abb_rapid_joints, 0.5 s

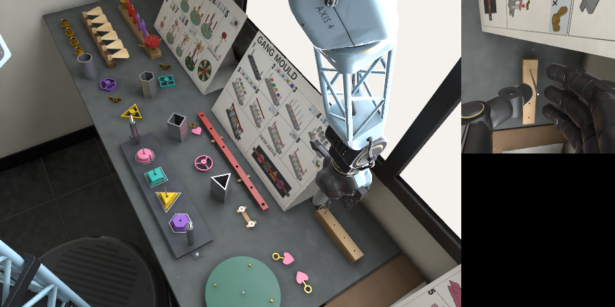R joints 81 75 13 84 -30 13 -4, 311 -709 124, 13 -14 -98, 68 -71 19, 14, tips 0 -20 176, 30 18 178, 0 18 178, -30 17 178. Torso joints 875. Camera -172 -514 905, 57 9 -82, 23 -97 6
MoveAbsJ [81.2,75.2,12.8,84.1,-30.3,13.0,-3.7], vmax, fine, tool0;
g_MoveTo 13.8;
Set_thumb [0.0,-19.6,175.7];
Set_index [30.3,17.6,178.0];
Set_middle [0.0,17.5,178.2];
Set_ring [-30.3,16.8,177.9];
Set_torso [874.7];

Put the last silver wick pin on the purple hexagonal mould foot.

MoveAbsJ [81.1,76.4,12.6,83.1,-30.3,12.8,-3.8], vmax, fine, tool0;
g_MoveTo 14.2;
Set_thumb [0.0,-18.9,175.5];
Set_index [30.3,16.9,177.7];
Set_ring [-30.3,16.5,177.5];
